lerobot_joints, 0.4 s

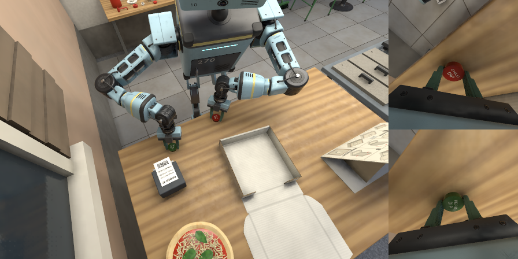R joints 87 64 -75 121 58 -79 68, 469 -311 17, 26 -4 -96, 18 98 1, 47. L joints 106 9 -102 120 57 -82 80, 343 -46 18, 21 -15 -97, 57 82 0, 46. Torso joints 385. Base. Camera 884 -241 835, -51 6 -86, 19 98 -4
{"right_j1.pos": 87.2, "right_j2.pos": 64.2, "right_j3.pos": -74.9, "right_j4.pos": 120.6, "right_j5.pos": 57.7, "right_j6.pos": -78.6, "right_j7.pos": 67.8, "right_grip.pos": 42, "left_j1.pos": 105.9, "left_j2.pos": 9.4, "left_j3.pos": -101.7, "left_j4.pos": 120.3, "left_j5.pos": 57.3, "left_j6.pos": -81.7, "left_j7.pos": 79.8, "left_grip.pos": 42, "t1.pos": 384.7, "forward.pos": 0.0, "left.pos": 0.0, "turn_left.pos": 0.0}

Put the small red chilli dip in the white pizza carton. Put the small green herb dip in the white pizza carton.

{"right_j1.pos": 94.7, "right_j2.pos": 56.9, "right_j3.pos": -73.8, "right_j4.pos": 121.2, "right_j5.pos": 62.9, "right_j6.pos": -87.5, "right_j7.pos": 69.9, "right_grip.pos": 37, "left_j1.pos": 110.4, "left_j2.pos": 15.7, "left_j3.pos": -95.3, "left_j4.pos": 123.0, "left_j5.pos": 64.3, "left_j6.pos": -85.2, "left_j7.pos": 80.5, "left_grip.pos": 37, "t1.pos": 384.8, "forward.pos": 0.0, "left.pos": -0.1, "turn_left.pos": 0.0}
